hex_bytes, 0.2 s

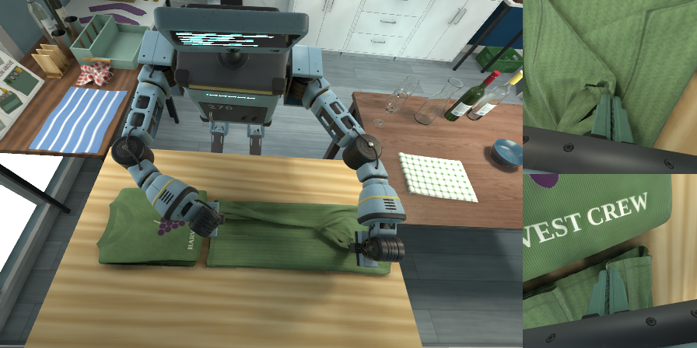R -100 855 325, 2 91 42, 2 -42 91, 2. L 408 852 219, -1 97 25, -3 25 -97, 2. Base. Camera 890, 7 85 52, 100 -9 0

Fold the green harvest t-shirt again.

7FD7C3805800800800FD6802819810800800800FF4800800800
